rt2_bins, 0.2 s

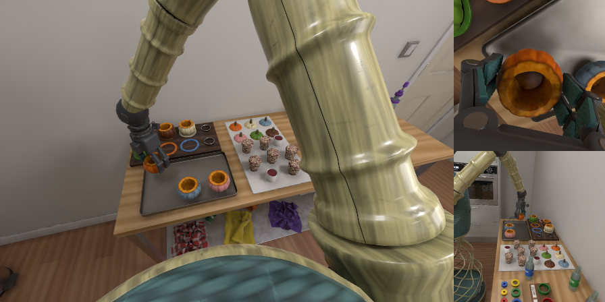R 634 122 107, -1 0 -100, -74 -68 1, 83. Base. Head -16 45. Camera 128 -22 620, 68 -20 -71, -28 -96 0

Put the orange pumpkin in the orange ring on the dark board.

0 163 120 127 128 128 128 73 128 128 128 128 128
